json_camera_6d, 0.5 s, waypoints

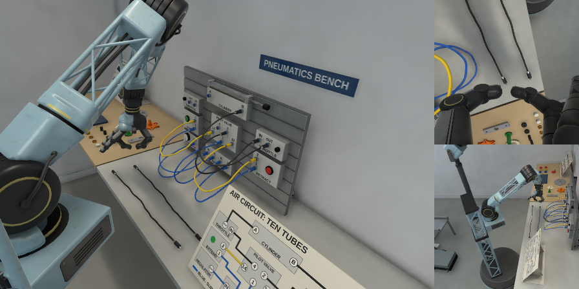R -373 16 1212, -13 86 50, -96 2 -28, 15, tips 0 -20 158, 30 125 157, 0 18 160, -30 122 159. Base. Camera 769, 5 -87 -49
{"arm": {"position": [-0.373, 0.016, 1.212], "rotation": [0.253, 0.517, -0.818, -0.959, 0.022, -0.283], "gripper": 0.015, "thumb": [0.000, -0.020, 0.158], "index": [0.030, 0.125, 0.157], "middle": [0.000, 0.018, 0.160], "ring": [-0.030, 0.122, 0.159]}, "base": [0.000, 0.000, 0.000]}

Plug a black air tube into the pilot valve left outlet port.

{"arm": {"position": [-0.483, 0.063, 1.239], "rotation": [0.683, 0.381, -0.623, -0.726, 0.263, -0.635], "gripper": 0.015, "thumb": [0.000, -0.020, 0.158], "index": [0.030, 0.125, 0.156], "middle": [0.000, 0.018, 0.160], "ring": [-0.030, 0.126, 0.156]}, "base": [0.000, 0.000, 0.000]}
